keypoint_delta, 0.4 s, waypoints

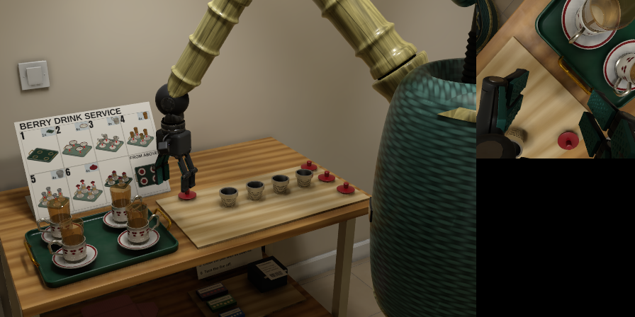R -172 652 1368, -1 100 0, -85 -1 52, 75. Base. Camera 809, 0 39 92, 100 0 0

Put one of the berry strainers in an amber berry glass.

R607535602504500497496500502 B500500500
